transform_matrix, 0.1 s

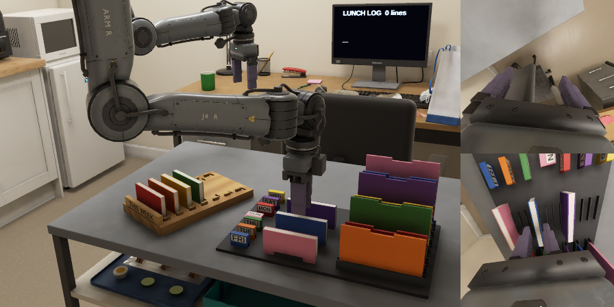R 378 -267 929, 0 0 -100, 78 63 0, 25. L 555 350 1048, 0 0 -100, 0 100 0, 94. Base. Camera -128 -1056 1410, 38 85 -36, 91 -42 -4
right matrix: -0.631 0.776 -0.001 0.378 0.776 0.631 -0.001 -0.267 0.000 -0.001 -1.000 0.929; gripper: 0.025
left matrix: -1.000 0.000 0.000 0.555 0.000 1.000 0.000 0.350 0.000 0.000 -1.000 1.048; gripper: 0.094
base: 0.000 0.000 0.000

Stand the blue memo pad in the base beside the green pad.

right matrix: -0.630 0.776 -0.001 0.378 0.776 0.630 -0.001 -0.267 0.000 -0.001 -1.000 0.920
